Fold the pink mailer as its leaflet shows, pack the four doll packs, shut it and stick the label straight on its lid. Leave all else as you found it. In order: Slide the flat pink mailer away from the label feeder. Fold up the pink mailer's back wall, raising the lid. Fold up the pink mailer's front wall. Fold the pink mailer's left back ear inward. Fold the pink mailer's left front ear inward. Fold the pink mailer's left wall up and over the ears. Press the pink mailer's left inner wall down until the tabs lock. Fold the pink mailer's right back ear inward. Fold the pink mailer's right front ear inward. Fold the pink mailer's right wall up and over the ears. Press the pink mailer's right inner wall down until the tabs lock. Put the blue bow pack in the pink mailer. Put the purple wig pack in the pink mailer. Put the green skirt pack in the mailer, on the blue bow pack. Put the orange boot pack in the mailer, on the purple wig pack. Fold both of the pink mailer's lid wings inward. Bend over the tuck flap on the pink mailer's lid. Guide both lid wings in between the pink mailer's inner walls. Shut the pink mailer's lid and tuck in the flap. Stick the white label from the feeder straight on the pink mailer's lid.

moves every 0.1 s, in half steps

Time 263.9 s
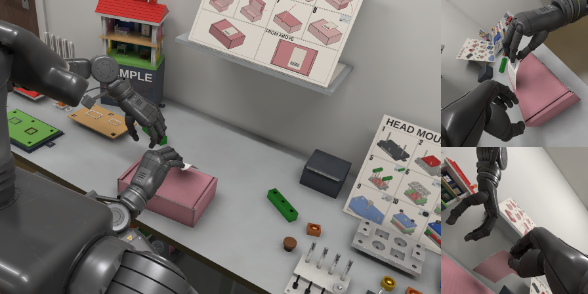C536 R490662452554533577505407537000t515542624i521553625m504554625r488552621l472551610e519693354 L469667479508598518406501535036t515478624i521428625m504427625r488427621l473425609e374619448

hold
hold
hold
hold
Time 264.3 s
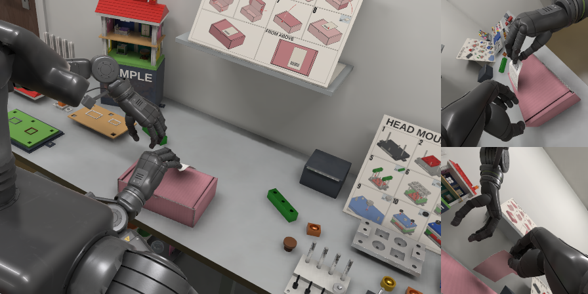C536 R488663452553534578505407537000t515542624i521553625m504554625r488552621l472551610e518693354 L469667479508598518406501535036t515478624i521428625m504427625r488427621l473425609e374619448

hold
hold
R504500497 L502496496
hold
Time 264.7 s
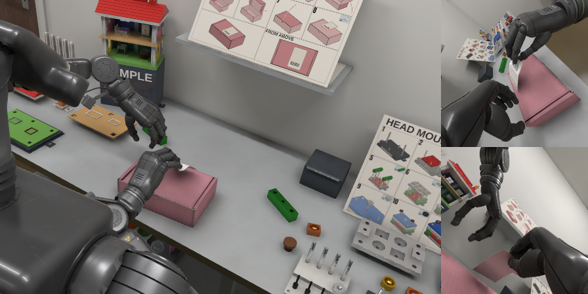C536 R488663452553534578505407537000t515542624i521553625m504554625r488552621l472551610e518693354 L469667479508598518406501535036t515478624i521428625m504427625r488427621l473425609e374619448

hold
hold
R500502500505502504500
R500506500506504510500 L506498496
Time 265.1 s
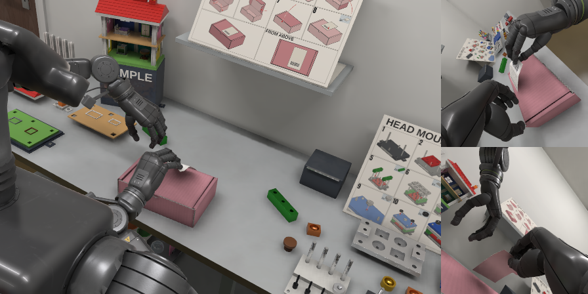C536 R488663452553533578505407536000t515542624i521553625m504554625r488552621l472551610e518693354 L469667479508598518406501535036t515478624i521428625m504427625r488427621l473425609e374619448

R501508503509504513500 L530500488
R502508501510504511500 L556500480
R502510501507502508500 L575502473
R502514496 L577502472
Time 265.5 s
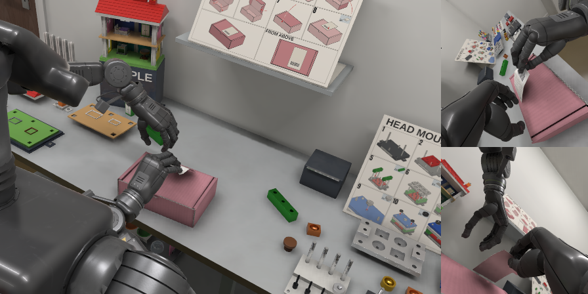C536 R488666453553533578513406531000t515542624i521553625m504554625r488552621l472551610e515694354 L477667476508598518406501535036t515478624i521428625m504427625r488427621l473425609e381619449

R498522490 L576504470e563496503
R494528484 L573508473e562496501
R493532481 L567522474e558506499
R494532484 L557536478r500501500l500501500e552518498
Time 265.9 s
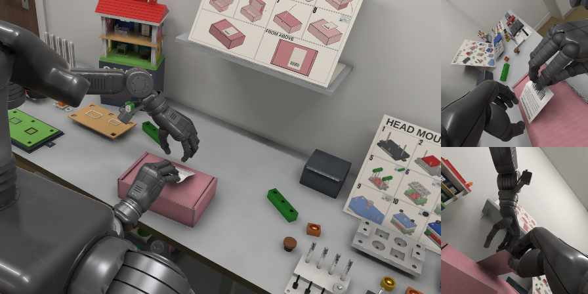C536 R488671450553533578514406530000t515542624i521553625m504554625r488552621l472551610e515695351 L492670471508598518406501535036t515478624i521428625m504427625r488427621l473425609e393619449

R496528489t500511496i499489495r500499500 L536544484t501495500i500503500m500501500e532522498
R499520493 L516538494t500499500i500501500
R500510496 L501532498l500501500
L498526499t500502500
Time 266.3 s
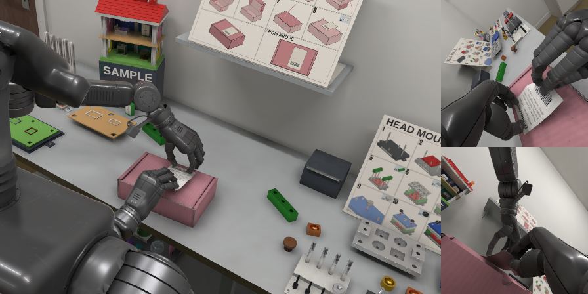C536 R487676449553533578513406531000t515542624i521552625m504554625r488551621l472551610e516696349 L496678469508598518406501535033t515477624i521429625m504428625r488428621l473426609e398623449

L499516497
L501512498
L499512497
Rt501509497i499492497m500497498r500499500 L498516499i500498500
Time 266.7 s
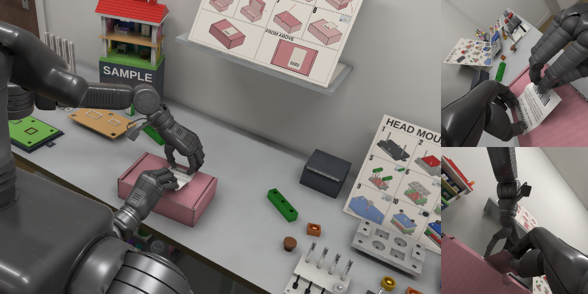C536 R487676449553533578513406531000t515542624i521552625m504554625r488551621l472551610e516696349 L497679469509598518406502535034t515478624i521430625m504428625r488428621l473426609e398625449

Rt500503499i500497499m500499499r500499500
Rt500499500i500501500m500501500r500501500l500501500 L498516499i500497501
Rt500499500i500501500m500502500r500502500l500502500
Rt500498500i500502500m500502500r500503500l500503500
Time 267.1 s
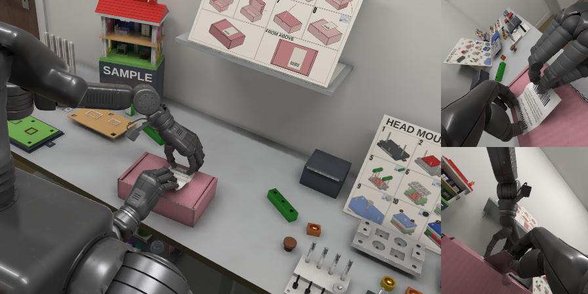C536 R487675449553533578513406531000t515540624i521553625m504555625r488552621l472552610e515696349 L497680469509598518406502535034t514478624i521431625m504428625r488428621l473426609e398625449

Rt500498500i500503500m500503500r500504500l500503500 Li500496501
Rt500494500i500507500m500506500r500508500l500507500 Lt501499500
Rt500492500m500505500r500508500l500511500
Rt501492500i500505500m500503501l500509500 Li500495501
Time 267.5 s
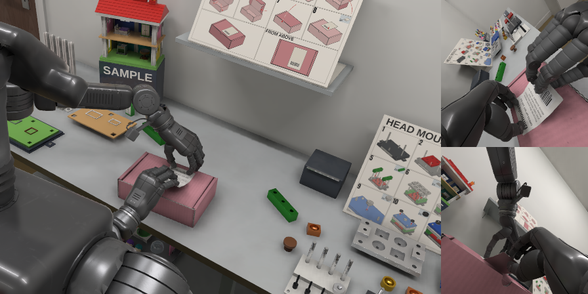C536 R487675449553533578513406531011t514534624i521560625m504561625r488560621l472561610e515696349 L497680469509598518406502535034t514478624i521430625m504428625r488428621l473426609e398625449

Rt501493500r500503501 Lt502499500
Lt502499501
R500500500 Li501494501
R499500497
